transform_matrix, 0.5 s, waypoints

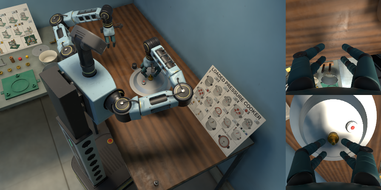R 387 -64 230, 4 7 -100, -83 56 0, 36, tips 19 -26 131, 19 26 131, -19 25 131, -19 -26 131. L 363 296 233, 0 0 -100, -41 -91 0, 39, tips 18 28 131, 19 -28 131, -19 -27 131, -19 27 131. Base. Camera -290 -797 1282, 40 47 -78, 76 -65 0
right matrix: -0.556 -0.830 0.042 0.387 -0.827 0.558 0.070 -0.064 -0.082 0.004 -0.997 0.230; gripper: 0.036; thumb: 0.019 -0.026 0.131; index: 0.019 0.026 0.131; middle: -0.019 0.025 0.131; ring: -0.019 -0.026 0.131
left matrix: 0.913 -0.407 -0.001 0.363 -0.407 -0.913 0.003 0.296 -0.002 -0.002 -1.000 0.233; gripper: 0.039; thumb: 0.018 0.028 0.131; index: 0.019 -0.028 0.131; middle: -0.019 -0.027 0.131; ring: -0.019 0.027 0.131
base: 0.000 0.000 0.000

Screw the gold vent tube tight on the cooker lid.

right matrix: 0.330 -0.944 -0.026 0.371 -0.941 -0.331 0.073 -0.062 -0.077 0.000 -0.997 0.215; index: 0.019 0.026 0.130
left matrix: 0.913 -0.407 -0.002 0.364 -0.407 -0.913 0.004 0.296 -0.003 -0.003 -1.000 0.233; gripper: 0.040
